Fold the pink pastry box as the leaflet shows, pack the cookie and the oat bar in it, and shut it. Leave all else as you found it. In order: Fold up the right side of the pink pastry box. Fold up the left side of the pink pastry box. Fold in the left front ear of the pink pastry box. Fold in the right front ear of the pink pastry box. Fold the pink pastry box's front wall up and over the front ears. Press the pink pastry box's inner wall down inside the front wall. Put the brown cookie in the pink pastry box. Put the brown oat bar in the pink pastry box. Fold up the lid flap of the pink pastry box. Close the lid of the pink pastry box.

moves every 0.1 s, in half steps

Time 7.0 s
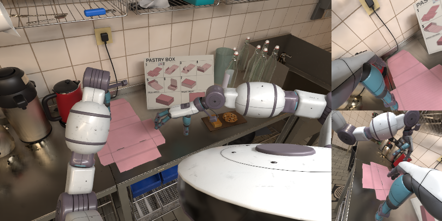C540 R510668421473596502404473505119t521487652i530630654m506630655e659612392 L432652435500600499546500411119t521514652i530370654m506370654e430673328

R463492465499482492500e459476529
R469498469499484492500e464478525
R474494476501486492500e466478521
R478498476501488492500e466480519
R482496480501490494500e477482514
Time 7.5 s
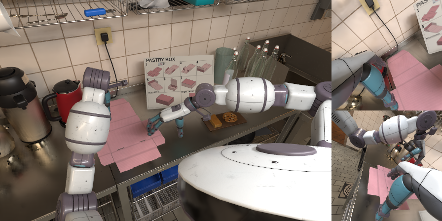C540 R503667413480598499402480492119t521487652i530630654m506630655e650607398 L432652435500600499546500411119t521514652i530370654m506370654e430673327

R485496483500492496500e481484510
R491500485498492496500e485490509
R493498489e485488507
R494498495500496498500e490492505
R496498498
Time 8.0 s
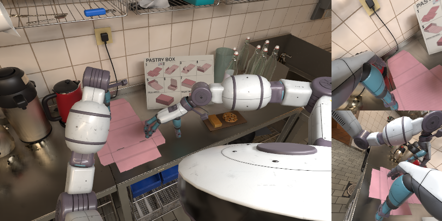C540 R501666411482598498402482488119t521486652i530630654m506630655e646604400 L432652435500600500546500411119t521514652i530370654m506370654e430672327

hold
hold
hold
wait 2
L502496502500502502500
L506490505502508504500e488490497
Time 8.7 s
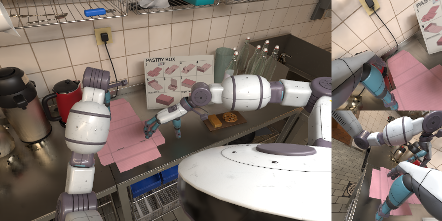C540 R501667410483598498402483487119t521486652i530630654m506630655e646604401 L433652435500600500545500411119t521514652i530370654m506370654e430672328

L512482505505514507500e478484494
L516474505507520511500e469476491
L523470508507526513500e463470491
L529468509507532515500e455460488
L534468505507538517500e449454483
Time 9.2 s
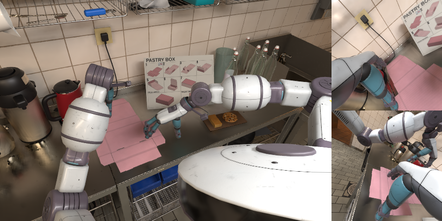C540 R501667410483598498402483487119t521486652i530630654m506630655e646604401 L437646437490599505528508404119t521514652i530370654m506370654e422666326

L538472501506542519500e442448477
L541478496504546518500e438442470
L543486488504548518500e435438464
R500498500 L544494480503550516500e431434458
L543510472499550514500e430432452
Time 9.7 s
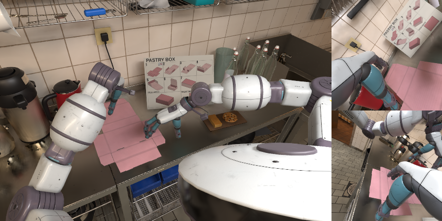C540 R501667410483598498402482487119t521486652i530630654m506630655e646604400 L447641436476596515487512402119t521514652i530370654m506370654e407651318

L535520463495550512500e432426446
L530528452493548507500e433424438
L523536442492544503500e436426430
L514546433490540499500e440430424
L508546426489538493500e445430419
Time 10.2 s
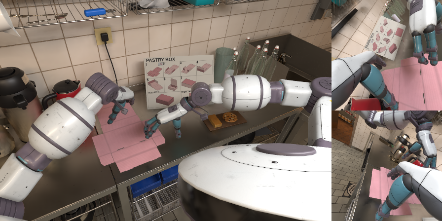C540 R501666410483598498402482487119t521486652i530630654m506630655e646604400 L454649424475595520450504414119t521514652i530370654m506370654e391632303

L501548422489532489500e449434415
L495546419489526485500e455438414
L491544419489522483500e461444414
L489538421490518481500e467450415
L489534425492512479500e475458421
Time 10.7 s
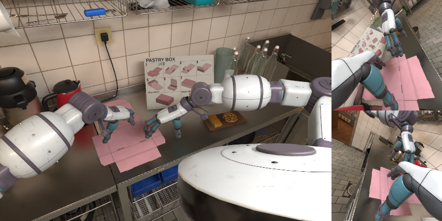C540 R501667410483598498402482487119t521486652i530630654m506630655e646604400 L453659406487598517433504426119t521514652i530370654m506370654e380617282

L488526431494506479500e479462422
L488522437494504479500e482468428
L489516445496502480500e488474437
L490516453498500482500e489480441
L491510463499498484500e492482449
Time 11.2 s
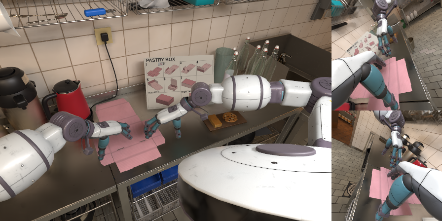C540 R501666410483598498402482487119t521486652i530630654m506630655e646604400 L451665389505599514431513429119t521514652i530370654m506370654e376610265

L493510469497496488500e495488461
L494504479499498492500e498492476
L497502488499498494500e499496486
L499504494
hold
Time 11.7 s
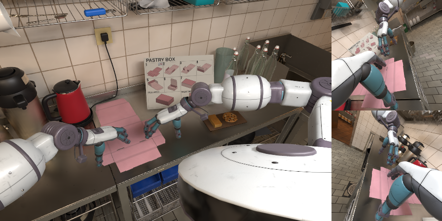C540 R501666410483598498402482487119t521487652i530630654m506630655e646604400 L450666384512598513434517427119t521514652i530370654m506370654e375608258

hold
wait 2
Li499500500m500503500
Li497500500m500524497
Li494500500m501557479
Li493500499m502566451
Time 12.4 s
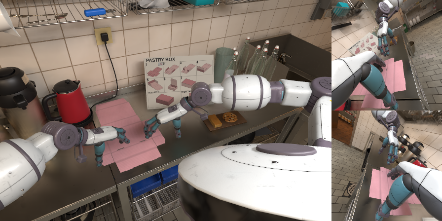C540 R501667410483598498402483487119t521486652i530630654m506630655e646604400 L450667384512598513434517427108t521514652i527370653m506401649e375608259

Lm502545446
Lm502517463
hold
hold
hold
Ri499500500m500497500 Lm500500499
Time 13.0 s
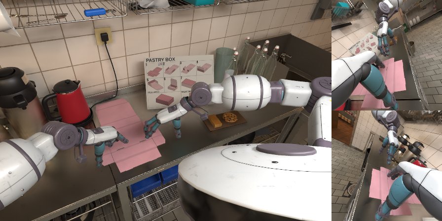C540 R501667410483598498402483487119t521486652i530630654m506630655e646604400 L450667384512598513434517427083t521514652i522374654m509446594e375608259

Ri497500500m500476497
Ri494500500m501442479
Ri493500499m502433450
Rm502455446
Rm502484463
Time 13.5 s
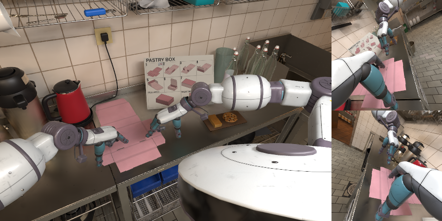C540 R501667410483598498402483487085t521486652i522626654m508557608e646604400 L450667384512598513434517427083t521514652i522374654m509446593e375608259

Rm501497486
Rm500499496
Ri499499500 Li500501500
R499516512500498500500t500504501i500495500m500500499 L492506517498504504500t500496501i500505500
R499536530500494500500t500507501i500493500 L480514540493510507500t500493501i500507500
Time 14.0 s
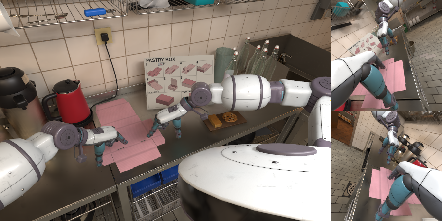C540 R501667411483598498402482487080t521487652i521621655m508554593e646604401 L450667384511599512433517428079t522513652i522380656m509446593e375608260

R499564554500490500500t500510501i500493499 L468528571489516513500t500490501i500506499e513500585
R500584572498488500500t500510500i500494498 L460536595484522517500t500490500i500506498e524498619
R499588560498490500500t500510500i500493499 L454540608482524521500t500490500i500507499e533498631
R501578536500494500500t500510500i500492500 L452540608482524521500t499490500i499504500e542502636
R499550510t500510500i500490496 L460550591486520519500t499494500i499506500e544510618
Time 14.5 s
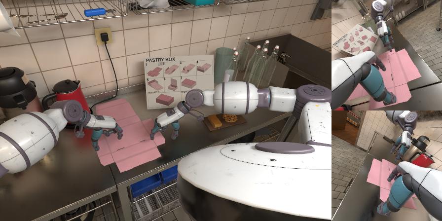C540 R501686424483598495404483479057t522503653i522609654m508554593e640615404 L439676406499600499420498440058t521497653i522391655m509446593e382609288

R500520500t500510498i501490490 L468566567491516515500t500495500e540520596
Rt500510492i500495493 L481570538495510512500t500495500i500503500e527524559
Rt501508491i501497493 L489558515t501494500i501505500m500500499e512522525
Rt500503494 L496536504t501500500i501500500m499500500e502514502
Rt500501496 L500524500t500499500i500499500m500500501e500510500
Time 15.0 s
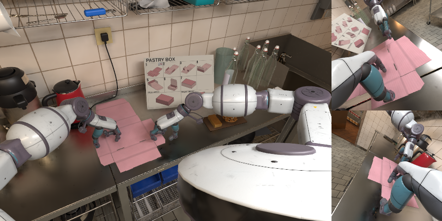C540 R501688424483598496404483479037t522518645i523597643m508554593e639616404 L434690416491599494416489447048t522489653i522397654m508446592e388614301

Rt499500498i500501500 L502512500m500500501
Rt501502497i500500499
Rt501501498 L500504500
hold
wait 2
Ri500500501 L498510500i500498500
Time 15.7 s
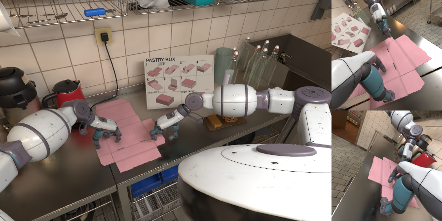C540 R501688424483598496404483479036t523519641i523597642m508554593e640616404 L434691416491599495416490447048t521489653i521396654m508446593e388615301

L498514500
L498518498
R500502502 L500518496
R500502502 L505520486
L510520475
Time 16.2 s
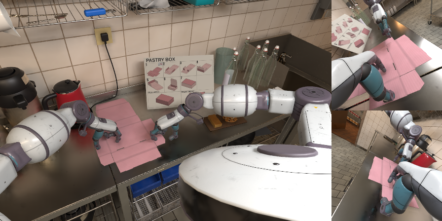C540 R501688424483598496404483479036t523519641i523597643m508554593e640616404 L435691415492600496416491447048t521489653i521396654m508446593e387616300

L517520461i501497501
L520520454
L524520450i502500501
L523522450
L524522450i503503501
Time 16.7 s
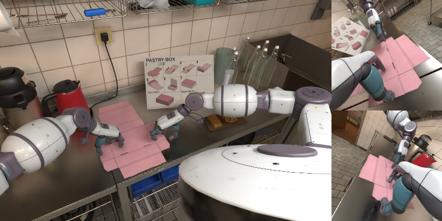C540 R501688424483598496404483479036t523519641i523597643m508554593e640616404 L440691406493600497416492446051t521489653i519391654m508446593e384616292

L522522450i503504501
L522520450i503506501
L520520454i504507501
L517520461
L511520471i504508500
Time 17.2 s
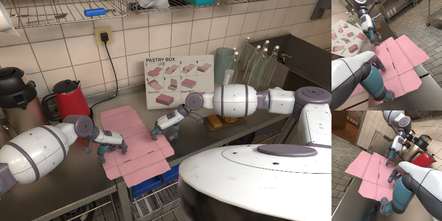C540 R501688424483598496404483479036t523519641i523597643m508554593e640616404 L445691396493600498416493446050t521489653i520392655m508446593e381616285

L506522480i505508500
hold
hold
R499518508 L499520494i504506501
R499532514500498500500
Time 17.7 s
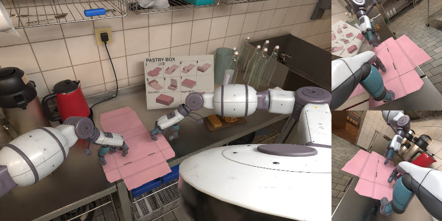C540 R501689424483598496404483479036t523519641i523597643m508554593e640616404 L446691394493600497416493446049t521489653i521394654m508446593e381616284

R499536512
R497526508 Li503506501
hold
Li503506501
hold
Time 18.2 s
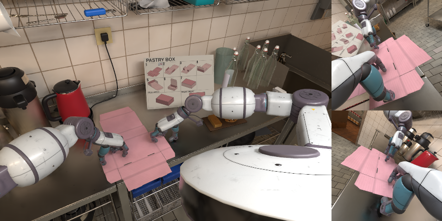C540 R501693426483599497404483478035t523521640i523597643m508554593e638619404 L446691394493600497416493446048t521489653i522395654m508446593e381616284

R498512502 Li502505501
Rt500498502
R496510500 L496522496i502505501
R492508499t499497502
R488506497
R486508497e492498503
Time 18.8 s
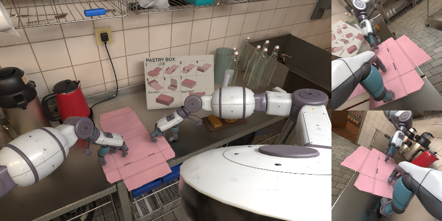C540 R501693425484599497404484478036t523519641i523597643m508554593e638619405 L446691394493600497416493446048t521489653i522395655m508446593e381616284

R484508495t500499501 Li502504501
R484508495
R485510493t501500501
R486510495 Li501504500
R486510495
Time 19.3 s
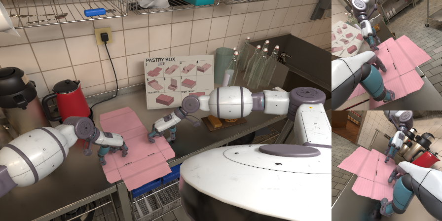C540 R498693424484599497404484478037t522518642i523597643m508554593e636617405 L446691394494600497416493446048t521489653i522395655m508446593e381616284

R485510493t502501500
R483512492 Li501503500
R498504504500500500500t503503499
Li501500500
Rt503503499 Li501499501
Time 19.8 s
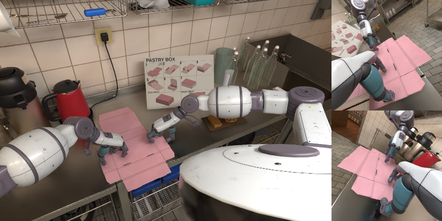C540 R497693424485599497404485478036t523519641i523597643m508554593e635617406 L446691394494600497416493447047t521489653i522397654m508446593e381616284

Rt500501499 Li501499501
hold
Li501498500
Li501497500
R494502499498500502500 Li501496500
R492500499
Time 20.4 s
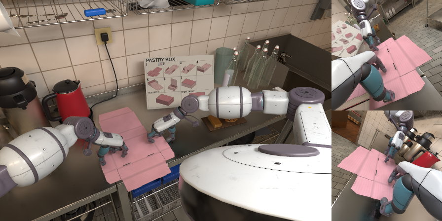C540 R497693424484599497404483478037t523518641i523597643m508554593e635618406 L446691394493600497416493447047t521489653i522397654m508446593e381616284

R494494499498502502500t500502499 Li500496501
R492486499 Li500495501
R490476497t500503499
R486470495 Li500494500
R480466494e490480505 Li500493500
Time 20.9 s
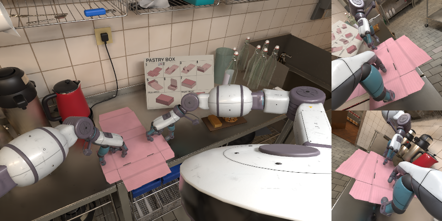C540 R496688423483598496404482479035t523520640i523597643m508554593e635617406 L446691394493600497416493447048t521489653i522397655m508446593e381616284

R478466494500502500500t500499500e490478505
R473468492500508500500e485472507 Li500494500
R467476491500516500500e483468507 Li500494500
R461482492500528500500e477454508 Li500493500
R457488492500536500500e475444508 L500520500
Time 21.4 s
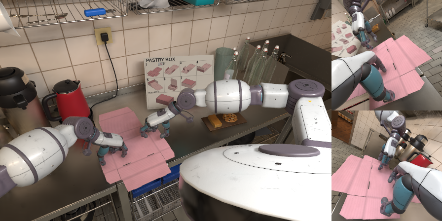C540 R489681421483598498402483489036t523519640i523597643m508554593e631609407 L446691394493600497416493447048t521489653i522396655m508446593e381616284

R459498492500538500500e473448508
R462502493502538502500e471478507 Li500492499
R466510495502534502500e475508508
R470518495502532502500
R476518500502528502500 L500520500
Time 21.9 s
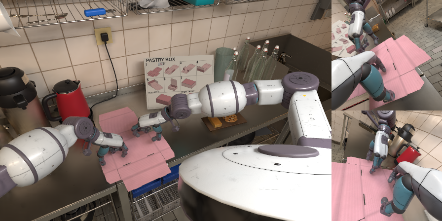C540 R480681418483598503403483519036t523519640i523597643m508554593e625605410 L446691393493600496416492447048t521489653i521395654m508446593e381616284

R482516500502524502500 Li500492500
R490512501500514500500
Li500492501
hold
hold
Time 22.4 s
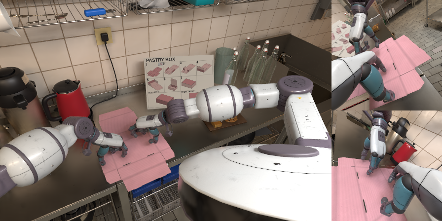C540 R477683418483598505406482530036t523519640i523597643m508554593e623609410 L445691393493600496416492447048t521489653i522395655m508446593e381616284

L502522500
hold
R500504504
R499506508 Li500491499
hold
Li500490499
hold
R500502502
hold
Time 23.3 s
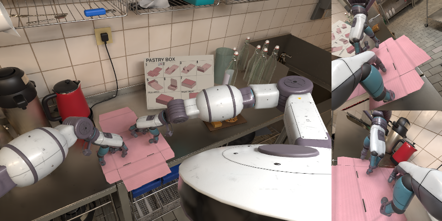C540 R477684419483598505406482529036t523519640i523597643m508554593e623609410 L445691393493600497416493447048t521489653i521395654m508446593e381616284

R506504505500496500500 L502520500
R517504510500488500500
R531504513500480500500
R543504516498472500500
R549504518498468498500 Li499490500
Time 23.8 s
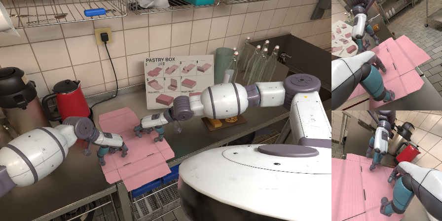C540 R484684420482598503403482515036t523519640i523597643m508554593e627606409 L445691393493600496416492447048t521489653i521395654m508446593e381616284

R550504521498466498500e535506487
R550506521498464500500e541540486
R554510521498462500500e539556485 Li500490500
R560512523498460500500 Li500490500
R551524519496466500500
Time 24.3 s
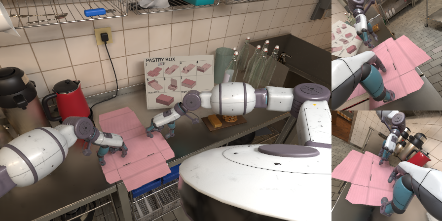C540 R498685425482598498403482484036t523519640i523597643m508554593e637613405 L446691393493600497416492447048t521489653i521395655m508446593e380616284

R529544513496478500500
R506550505
R498538502 Li500489499
R498520504
Li500489499
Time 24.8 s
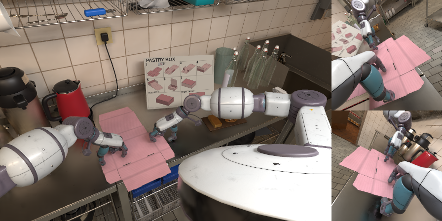C540 R500693426483598496404482478035t523520640i523597643m508554593e638620404 L445691393493600497416493447048t521489653i521395655m508446593e380616284

Li500489499
Rt500499501
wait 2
R496506500
R492508499e494494503
R488508497t500499501
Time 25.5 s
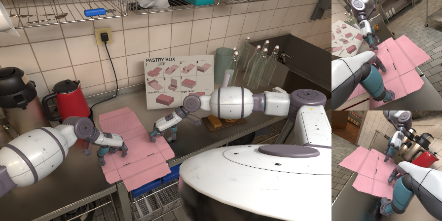C540 R499693425483598496404482478036t523519641i523597643m508554593e637619405 L446691393493600496416492447048t521489653i521395655m508446593e381616284

R488508497
R488508495
R488508497t501499501
R488508497
R486508495
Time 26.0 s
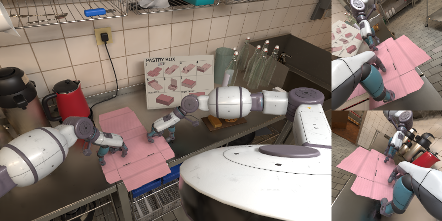C540 R497693424484599496404483478038t522517642i523597643m508554593e635618406 L446691393493600496416492447048t521489653i521395654m508446593e381616284

R484510495
R500504504500500500500t502502500
Rt503504499 Li500488499
hold
Rt501503499 Li500488500
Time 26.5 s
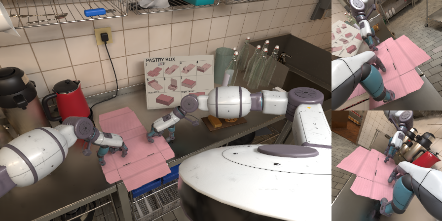C540 R497693424484599497404484478037t523518642i523597643m508554593e635618406 L445691393493600496416492447049t521489653i521394654m508446593e380616284

R498504502 Li500489500
Rt501503498
R496504502
R492504499498500502500
R490500499498500504500
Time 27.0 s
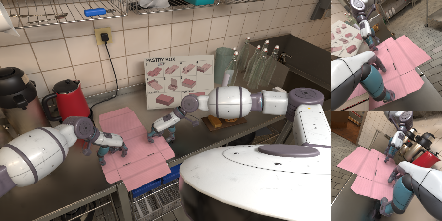C540 R497693424484599496404483477037t523518641i523597643m508554593e635619406 L446691393493600496416492447048t521489653i521395655m508446593e380616284

R490494497
R490486497
R488478497t501504498 Li500487499
R488476497t501505498
R488484497
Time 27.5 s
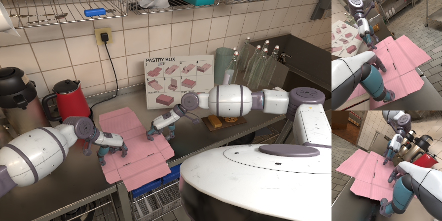C540 R496688424483598496404482477038t523517641i523597643m508554593e635618406 L446691393493600496416492447048t521489653i521395655m508446593e381616284

Rt501506498
hold
Rt501507497
Rt500507497
R486492495
